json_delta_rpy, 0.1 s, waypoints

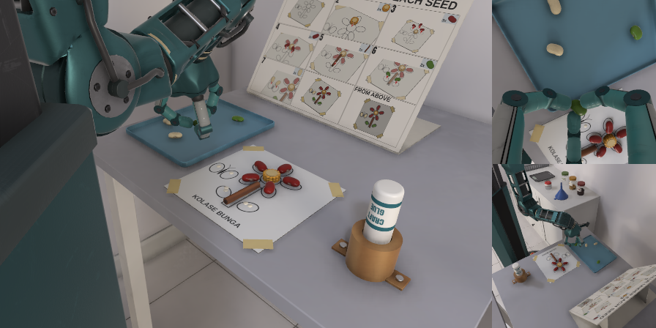R 421 -70 56, 25 -6 -97, -6 -100 4, 16, tips 0 -13 135, 16 9 135, -15 9 135. Base. Camera -205 -182 366, 85 3 -52, 5 -100 3

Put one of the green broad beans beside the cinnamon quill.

{"arm": {"position": {"x": -43.3, "y": -18.8, "z": 0.9}, "rotation": {"roll": 0.7, "pitch": -11.8, "yaw": -11.3}, "grip": 0.01, "thumb": {"thumb_x": 0.0, "thumb_y": 1.3, "thumb_z": -0.8}, "index": {"index_x": -5.4, "index_y": -3.1, "index_z": -3.3}, "middle": {"middle_x": 4.2, "middle_y": -2.5, "middle_z": -2.6}}, "base": {"forward": 0.1, "left": 0.0, "turn_left": 0.0}}
